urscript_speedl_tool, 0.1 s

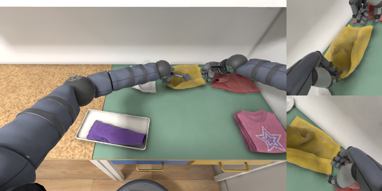R 344 542 544, 0 100 4, -7 -4 100, 26, tips 15 26 125, 21 68 126, 4 67 125, -13 68 122, -27 70 110. L 134 553 525, 3 100 9, -38 9 -92, 0, tips 15 -37 125, 22 -50 126, 4 -50 126, -13 -47 121, -28 -49 109. Base. Head 5 52. Camera 1401, 0 79 62, 100 0 0

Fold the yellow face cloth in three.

speedl(in_tool([-0.028, -0.030, -0.059, 0.09, 0.05, -0.04]), a=5) # right
rq_move(185) # right
set_thumb([0.000, 0.000, 0.000]) # right
set_index([0.000, 0.000, 0.000]) # right
set_middle([0.000, 0.000, 0.000]) # right
set_ring([0.000, 0.000, 0.000]) # right
set_little([0.000, 0.000, 0.000]) # right
speedl(in_tool([0.021, 0.071, -0.071, -0.04, 0.01, -0.04]), a=5) # left
rq_move(255) # left
set_thumb([0.000, 0.000, 0.000]) # left
set_index([0.000, 0.000, 0.000]) # left
set_middle([0.000, 0.000, 0.000]) # left
set_ring([0.000, 0.000, 0.000]) # left
set_little([0.000, 0.000, 0.000]) # left
set_base([0.000, 0.000, 0.00])
set_head([0.00, 0.00])
